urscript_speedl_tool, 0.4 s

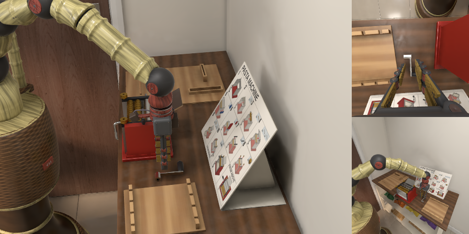R -82 958 1305, -2 100 4, -9 -4 100, 30. Base. Camera 1026, -2 52 85, 100 5 0

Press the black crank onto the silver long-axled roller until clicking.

speedl(in_tool([0.001, 0.001, 0.005, 0.00, 0.00, 0.00]), a=5)
rq_move(197)
set_base([0.000, 0.000, 0.000])
